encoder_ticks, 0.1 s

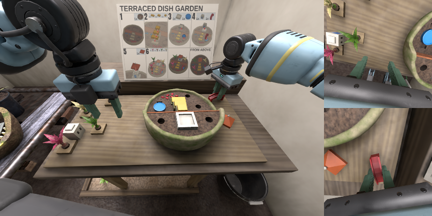R joints 135 21 -99 59 99 -90 99, 672 -184 53, 1 -2 -100, 88 47 0, 21. L joints 152 49 -93 123 -67 94 85, 415 197 145, 0 -1 -100, 19 -98 1, 54. Torso joints 257. Base. Head 9 46. Camera 238 12 378, 69 11 -72, 16 -99 0
3583,2285,924,2719,3170,1027,3180,21,3780,2609,986,3448,1290,3119,3017,54,257,0,0,2048,2150,2572

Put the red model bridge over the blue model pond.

3583,2285,924,2718,3170,1027,3179,13,3769,2717,988,3480,1270,3154,2947,54,257,0,0,2048,2150,2572
